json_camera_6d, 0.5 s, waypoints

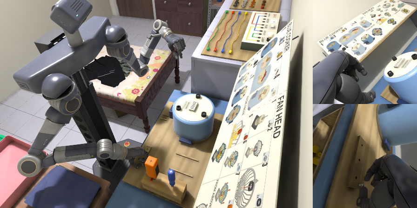R -65 305 1086, 44 83 35, 71 -56 44, 5, tips 18 33 106, 18 62 108, 6 44 74, -10 40 66, -21 39 59. L 126 -265 1212, 38 91 16, -31 -4 95, 22, tips 15 -21 124, 15 -73 126, 7 -44 74, -10 -40 66, -21 -40 59. Base. Camera 1003, -10 -70 -71
{"right": {"position": [-0.065, 0.305, 1.086], "rotation": [-0.557, -0.057, 0.828, 0.707, -0.556, 0.437], "gripper": 0.005, "thumb": [0.018, 0.033, 0.106], "index": [0.018, 0.062, 0.108], "middle": [0.006, 0.044, 0.074], "ring": [-0.010, 0.040, 0.066], "little": [-0.021, 0.039, 0.059]}, "left": {"position": [0.126, -0.265, 1.212], "rotation": [-0.871, 0.409, -0.271, -0.312, -0.037, 0.949], "gripper": 0.022, "thumb": [0.015, -0.021, 0.124], "index": [0.015, -0.073, 0.126], "middle": [0.007, -0.044, 0.074], "ring": [-0.010, -0.040, 0.066], "little": [-0.021, -0.040, 0.059]}, "base": [0.000, 0.000, 0.000]}

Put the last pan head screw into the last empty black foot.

{"right": {"position": [-0.064, 0.307, 1.089], "rotation": [-0.553, -0.051, 0.831, 0.706, -0.558, 0.436], "gripper": 0.000, "thumb": [0.018, 0.038, 0.106], "index": [0.019, 0.057, 0.108], "middle": [0.006, 0.043, 0.074], "ring": [-0.010, 0.040, 0.065], "little": [-0.021, 0.038, 0.059]}, "left": {"position": [0.126, -0.265, 1.212], "rotation": [-0.871, 0.409, -0.271, -0.312, -0.037, 0.949], "gripper": 0.023, "thumb": [0.016, -0.021, 0.124], "index": [0.015, -0.073, 0.126], "middle": [0.007, -0.044, 0.075], "ring": [-0.010, -0.040, 0.065], "little": [-0.021, -0.040, 0.059]}, "base": [0.000, 0.000, 0.000]}
